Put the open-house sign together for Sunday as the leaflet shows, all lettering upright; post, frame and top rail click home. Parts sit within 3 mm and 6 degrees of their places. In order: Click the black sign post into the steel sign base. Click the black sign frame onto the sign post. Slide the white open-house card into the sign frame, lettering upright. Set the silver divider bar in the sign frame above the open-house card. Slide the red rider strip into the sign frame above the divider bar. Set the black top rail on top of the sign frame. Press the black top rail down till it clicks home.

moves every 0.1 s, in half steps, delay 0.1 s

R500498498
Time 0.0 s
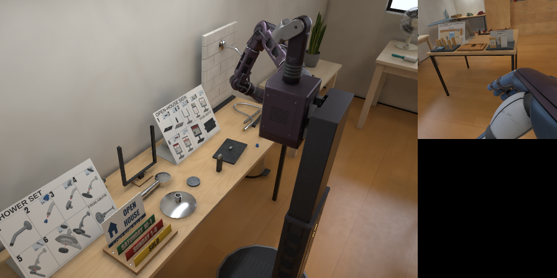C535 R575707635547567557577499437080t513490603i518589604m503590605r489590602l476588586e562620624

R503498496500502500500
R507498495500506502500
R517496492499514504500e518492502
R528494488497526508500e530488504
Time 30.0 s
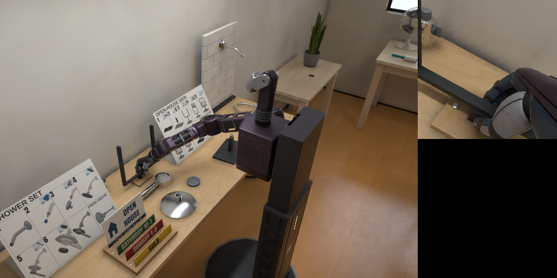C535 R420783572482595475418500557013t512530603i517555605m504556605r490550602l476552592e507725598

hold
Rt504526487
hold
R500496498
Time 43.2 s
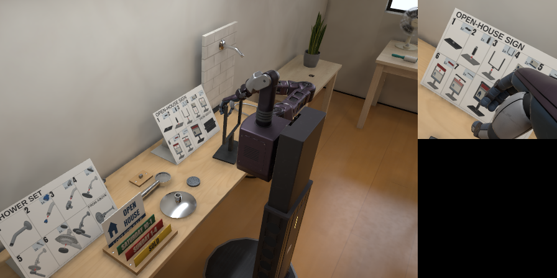C535 R518726632479594472416497554019t513525603i517556605m503559605r490559602l477561592e615694632

R417458454496514497500t500496501i500502501m500501501r500499500l500499500
R413460444496514499500t501503499i500498500m500499500
R414462438496512499500t500497500i500501500m500498500
R418468434496510499500
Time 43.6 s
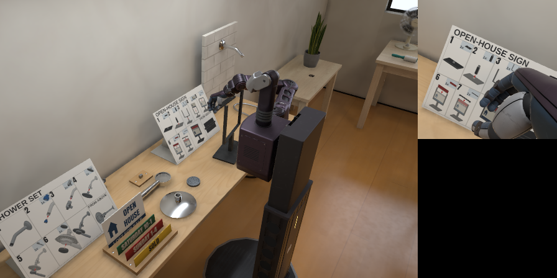C535 R502719622478593471421500561020t513525604i517556605m503559605r490558602l477560592e589697643

R420470433496510499500
R419472430498508500500t500498501
R419474428498508500500e407394487
R421472427498508500500e413378472
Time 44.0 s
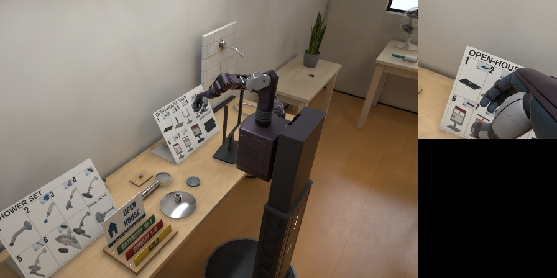C535 R484712607477593471425502566023t513522604i517557605m503557605r490558602l477560592e563686643

R427470429496510499500e414402462
R427474431496508499500e418414452
R432476438498506500500e429420444
R448480453498506502500e450438451
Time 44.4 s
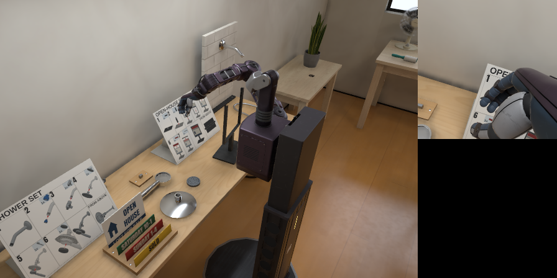C535 R468707593476592471430504571023t513521605i517557605m503557605r490558602l477560592e545666633

R468486467e472458466
R486492484500502500500e488478482
Re497494494
hold
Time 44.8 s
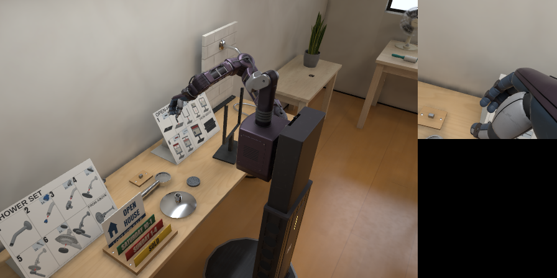C535 R462704587475592471432505573023t513521605i517557605m503557605r490558602l477560592e541660628

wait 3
R501500496
hold
hold
B500500501
B497504509
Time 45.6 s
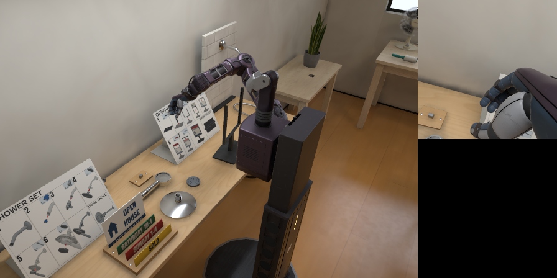C535 R462704587475592471431504573023t513521605i517557605m503557605r490558602l477560592e541660628

B491510523
B484517539
B478522553
R503498492 B474526563
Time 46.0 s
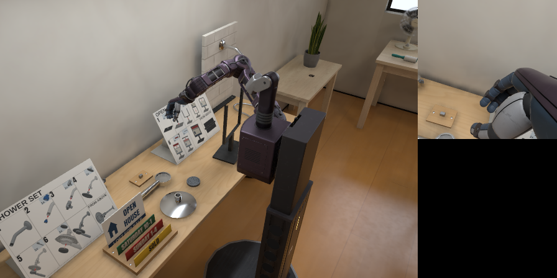C535 R457704566478592468424505565023t513521605i517557605m503557605r490558602l477560592e531660615

B473527567
B473527566
B474525562
B478522553
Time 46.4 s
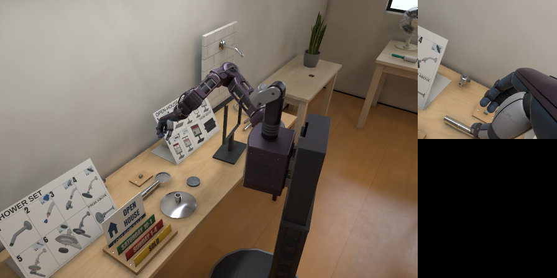C535 R455704528485592464413505548023t513521605i517557605m503557605r490558602l477560592e517660591

B484517541
B491510524
hold
hold
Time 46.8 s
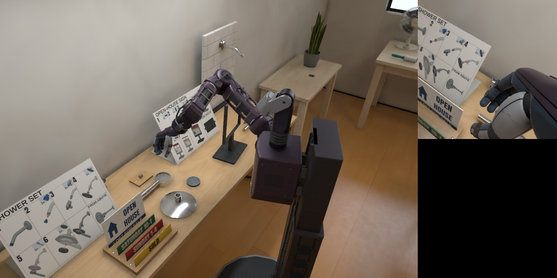C535 R456704511488592464409504541023t513521605i517557605m503557605r490558602l477560592e513660580

hold
hold
hold
hold
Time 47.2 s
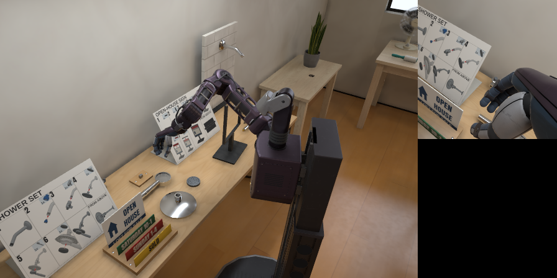C535 R456704513488592463409505541023t513521605i517557605m503557605r490558602l477560592e513660581

hold
R489512490500502500500
R474528480500504500500
R458546470498506500500
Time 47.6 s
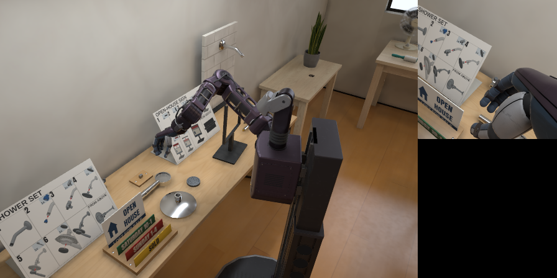C535 R454706512488592463409505542023t513521605i517557605m503557605r490558602l477560592e510661578

R447560462498506498500
R441566460498508498500
R437570457498510500500e451538443
R437570457498510500500
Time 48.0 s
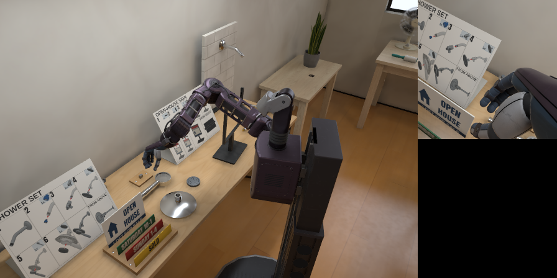C535 R442719504488592463412507547023t513521605i517557605m503557605r490558602l477560592e499669567

R437570457498508500500
R435572457496508501500
R437570457498510502500
R441566460498510500500
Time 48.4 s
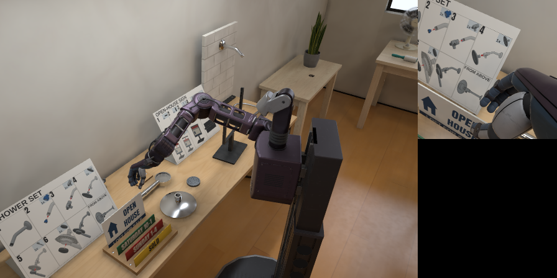C535 R428735495486591462415509552023t513521605i517557605m503557605r490558602l477560592e491682553

R447560462498508500500
R463548473
R482534485500502502500e495540477
R495516495
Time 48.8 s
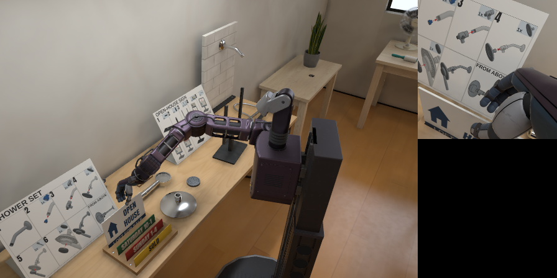C535 R418747488485591461417510555023t513521605i517557605m503557605r490558602l477560592e488692543

R500504498
hold
hold
R502516500500502500500t500504499i500499500r500498500l500498500e498520500
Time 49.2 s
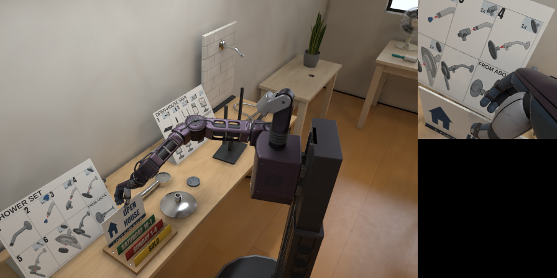C535 R418749488484591461418510556023t513521605i517557605m503557605r490558602l477560592e488693543

R502530500t501509498i500496499m500499500r500496500l500496500
R502534500t500502500i500499500m500500501
R502528498t500504499i500498500m500499500e502542502
R502516498t499498501m500497500e503538506
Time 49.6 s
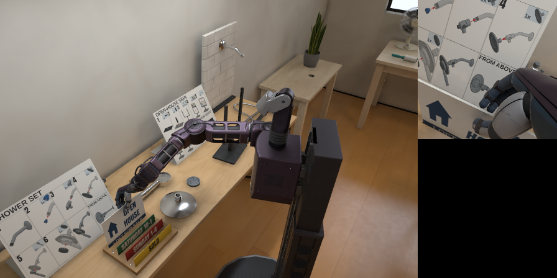C535 R418755488485591461418510556017t513526604i517555605m503557605r490554602l477556592e488701543

Rt500502500m500498500
Rt500497501i500501500m500499500
Rt500504499i500498499m500499499r500495500l500495500
Rt500503500i500496500m500495500l500494500
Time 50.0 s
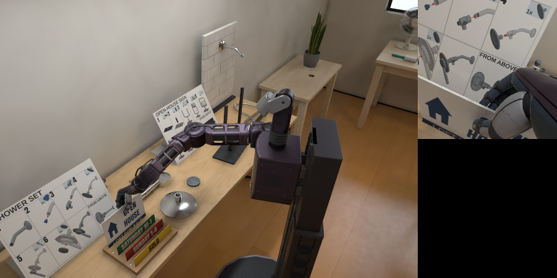C535 R418756488484591461418510556015t513526604i517554605m503554605r490553602l477555592e488703543

Rt500504500i500497500r500494500l500494500
Ri500497501m500496501r500494500l500494499
Rt500503501i500496501m500495500r500494500l500494500
Rt500503500i500496500m500494499r500495500l500495500
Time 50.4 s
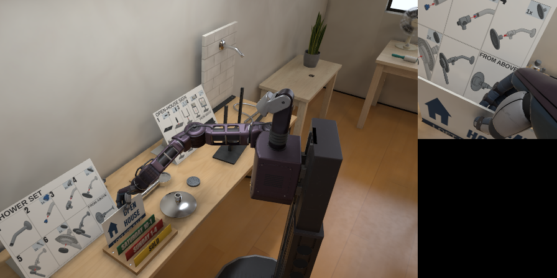C535 R418756488484591461418510556006t513530604i517550606m503549606r490545603l477547592e488703543

Rt500504500i500494500m500494500
Rt500502500i500495500m500499500l500497500
Rt500507498i500497499r500497499
Rt501512495i500496497m500499498
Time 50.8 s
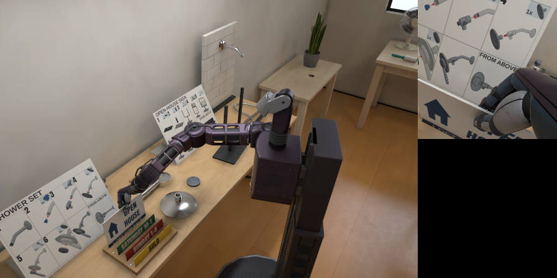C535 R418756488484591461418510556001t513531605i517544606m503545605r489544603l476543592e488703543

Rt501515494i500495497m500498498r500496498l501499499
Rr501496498
Rm500497499l501497499
Ri499495498l501498499
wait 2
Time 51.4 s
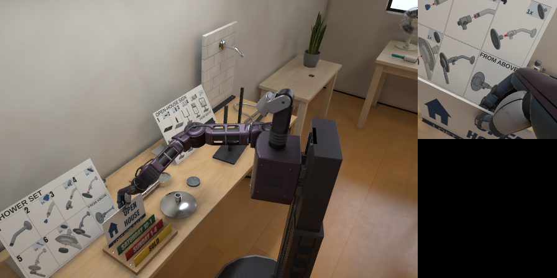C535 R418756488484591461418510556000t513532604i517544605m503544605r490544603l476544592e488703543

hold
Rl500499500
R502498500
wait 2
R502476500
R508454501
R525432506
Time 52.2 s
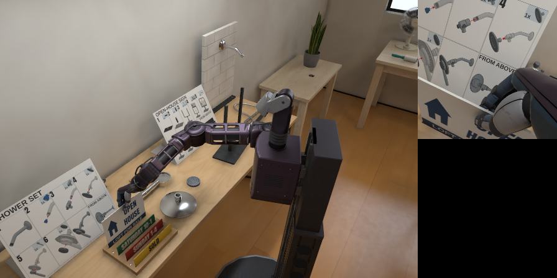C535 R419749489484591461418510556000t513533604i517545605m503544604r490542602l476543592e488700545

R543418510500500502500e505444539
R553406511502498502500e512424544
R559404512t501512496i500492497r500499499l501499500e519404537
R559404512502498500500e528396532
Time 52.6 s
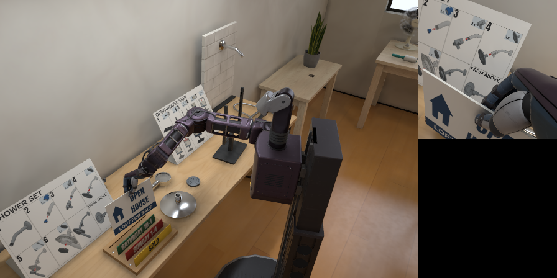C535 R428732491483591462417508556000t513534604i517545605m503544604r490542602l477542592e490684554

R559406512502496500500e535396527
R559406514502496500500e541398522
R561406514e550404519
R561406512502498500500e559404514
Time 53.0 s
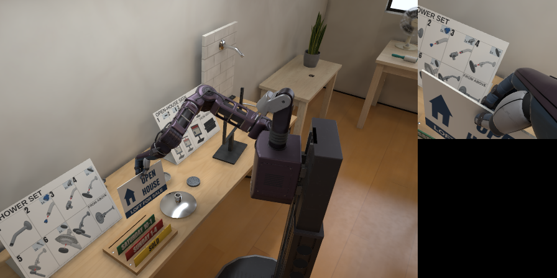C535 R443709495482591463416506554000t513534604i518545605m503544604r490542602l477542592e499662559

R559406512502496500500e567404509
R557410512e565420511
R553416511502498500500e563434509
R539434507502498500500t500512496r500499500e550452505
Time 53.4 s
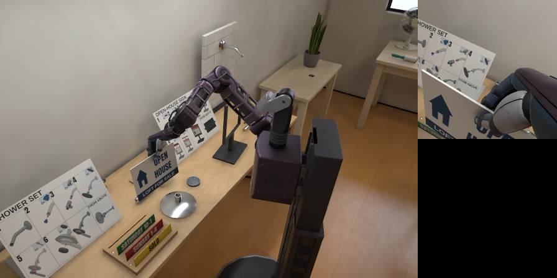C535 R453693498482591463415505553000t513534604i518545605m503544604r490542602l477542592e514644561

R526458504e530476504
R512480500
hold
hold
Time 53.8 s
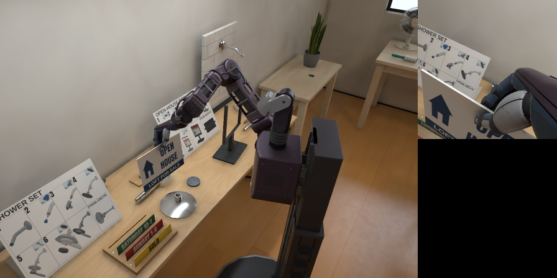C535 R456687499483591463415505553000t513534605i518545605m503544604r489542602l477542592e518641562

R500500498
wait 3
Rt499512495m501497498
hold
hold
B499498500
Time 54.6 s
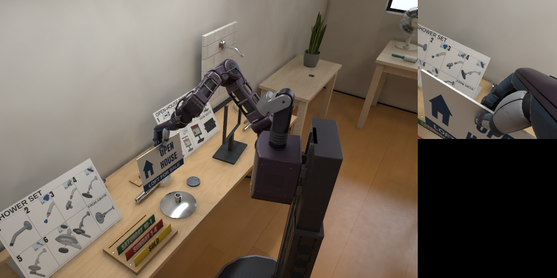C535 R456687499483591463415505553000t513534604i518545605m504544604r489542602l477542592e518641562

B497494501
B493487502
B490479503
R506498503 B486472503
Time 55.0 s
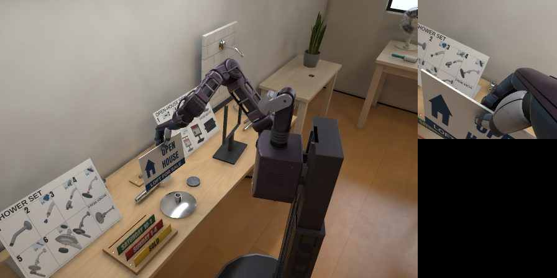C535 R460687502483592464415505552000t513534604i518545605m504544604r489542602l477542592e521641567

B483467504
B480461505
B478455506
B476451506
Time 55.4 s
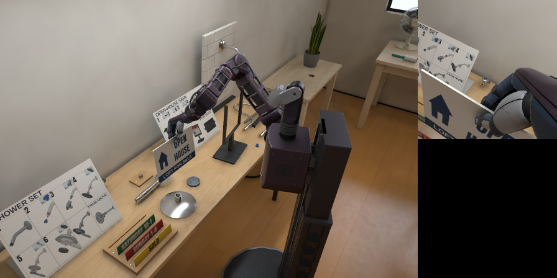C535 R473687518484592463414505551000t513534604i518545605m504544604r489542602l477542592e532641580

B473446507
B471443507
B470441508
B470439508
